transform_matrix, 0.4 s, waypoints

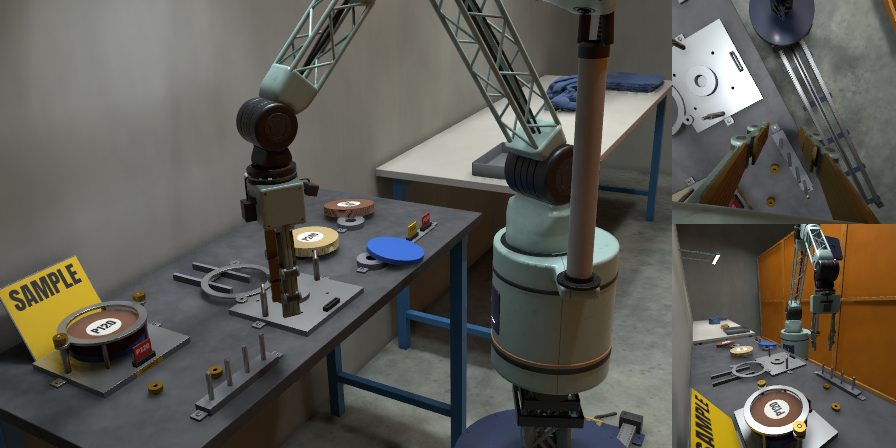R 565 445 991, -1 0 -100, -49 87 0, 59. Base. Camera 256 1657 1619, 15 -92 -36, -99 -14 -6
matrix: -0.874 -0.486 -0.006 0.565 -0.486 0.874 -0.003 0.445 0.007 0.001 -1.000 0.991; gripper: 0.059
base: 0.000 0.000 0.000

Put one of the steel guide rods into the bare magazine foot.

matrix: -0.531 -0.848 0.005 0.606 -0.848 0.531 -0.002 0.469 -0.001 -0.005 -1.000 0.973; gripper: 0.032
